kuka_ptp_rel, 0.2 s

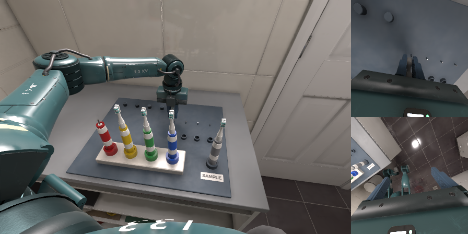R joints -19 137 37 103 -45 89 -145, 395 -271 341, 0 0 -100, 0 -100 0, 110. L joints 86 46 -96 81 -92 81 -125, 533 287 50, 1 0 -100, 34 -94 0, 14. Torso joints 352. Base. Head 29 42. Camera 103 40 486, 65 36 -67, 48 -88 0

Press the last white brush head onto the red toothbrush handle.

R: PTP_REL {A1 0.21, A2 0.21, A3 0.22, A4 -0.55, A5 0.32, A6 0.60, A7 -0.18}
L: PTP_REL {A1 4.38, A2 5.86, A3 -0.61, A4 8.38, A5 1.71, A6 2.92, A7 2.23}
L: GRIP(0.4)
SET_torso({t1 -4.2})
